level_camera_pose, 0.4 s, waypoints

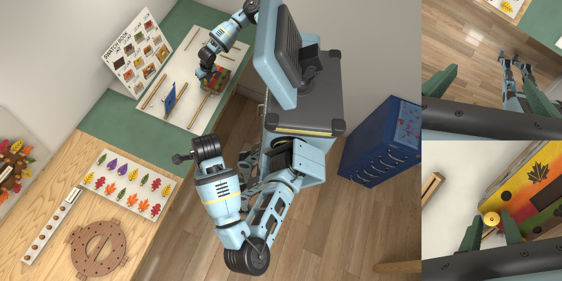R 45 1256 1003, 0 100 0, 83 0 55, 32. L 31 891 327, 0 100 0, 16 0 99, 110. Base. Camera 2120, 5 89 45, 100 -6 0
R511814501500600500583500555032 L508723332500600500516500599110 B500500500

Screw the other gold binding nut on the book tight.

R511814501500600500509500600032
